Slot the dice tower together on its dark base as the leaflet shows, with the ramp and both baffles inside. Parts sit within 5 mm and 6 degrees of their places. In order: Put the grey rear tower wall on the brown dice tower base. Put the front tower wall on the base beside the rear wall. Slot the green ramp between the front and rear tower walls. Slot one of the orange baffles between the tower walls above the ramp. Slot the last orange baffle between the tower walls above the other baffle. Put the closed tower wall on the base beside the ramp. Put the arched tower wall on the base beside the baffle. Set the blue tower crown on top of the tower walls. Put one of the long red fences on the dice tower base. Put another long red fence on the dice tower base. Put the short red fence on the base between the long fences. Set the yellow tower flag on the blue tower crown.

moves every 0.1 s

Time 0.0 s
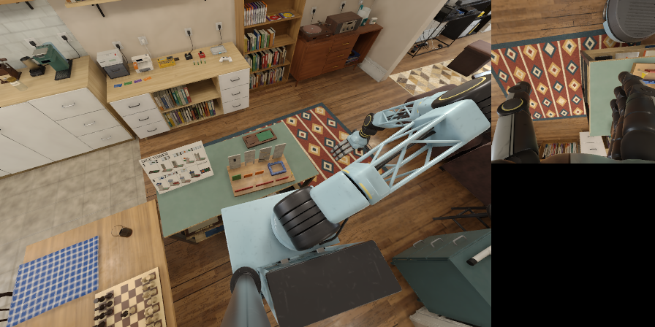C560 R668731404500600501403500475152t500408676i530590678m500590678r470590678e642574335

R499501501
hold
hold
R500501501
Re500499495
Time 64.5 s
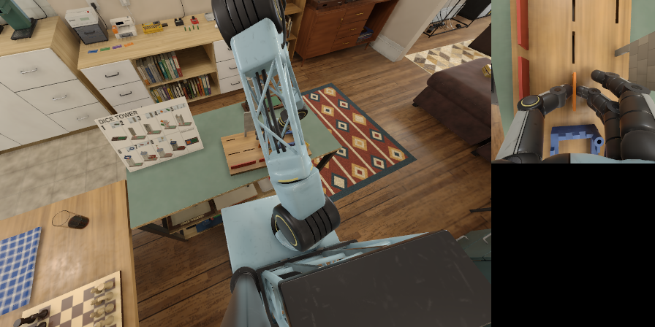C560 R528694394461592501477489597001t500489674i530542679m500513674r470542679e501535359

Rt500511497i500513499m500484492r500513499
Rt500516494i500511499r500511499
Rt500519492i500506499
hold
Rt500516493m500482491
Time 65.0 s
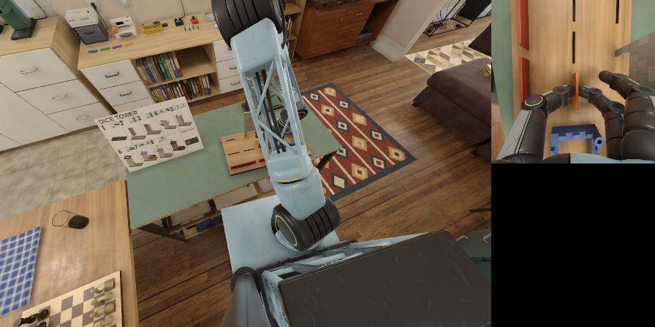C560 R528694394461592501477490597000t500493674i530554678m500516675r470554678e501536359

Rt500514494m500480491
hold
hold
R500495501e498494493
R500488501
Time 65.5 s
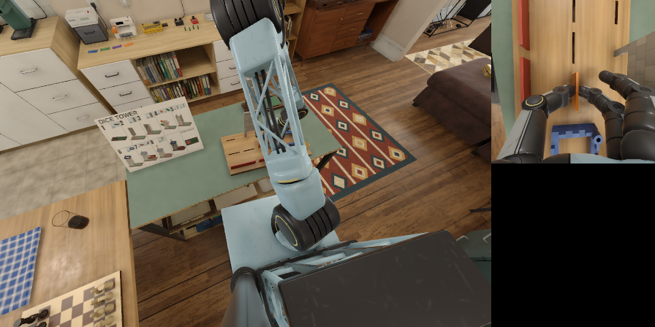C561 R529693394461592501477490597000t500493674i530554678m500516675r470554678e501535358

R500481501500499499500
R501476502500498499500
R503467504502495495500e499474466
R505459506503491491500e494471456
R505456509502487488500e491472452
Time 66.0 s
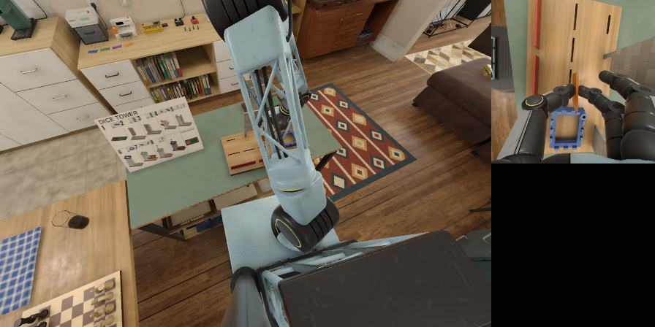C560 R531675396470595500466489593000t500493674i530554678m500516675r470554678e500524343

R505456512502485487500e490477454
R502457515502484485500e494479456
R498457519501482484500e498481460
R495458523500480483500e490490467
R489460529499479482500
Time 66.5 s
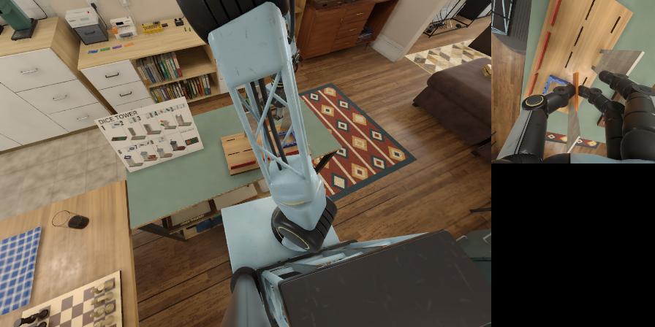C560 R531650405497600498436500577000t500493674i530554678m500516675r470554678e496514323

R481462534497478480500
R475468539495478480500
R471476543494478481500e457526506
R467484545493478481500e456533514
R463491547492479481500e459538520
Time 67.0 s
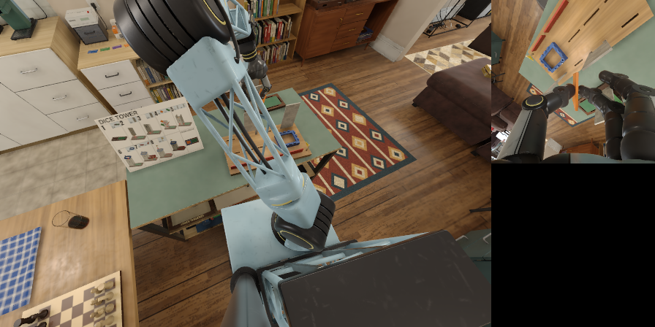C560 R517635426533594494416532544000t500493674i530554678m500516675r470554678e476526324

R462498548491481483500e463544526
R462505549490482483500e471545532
R463512549488482483500e488538539
R465517548488483484500e503534546
R470521547488485485500e509537549
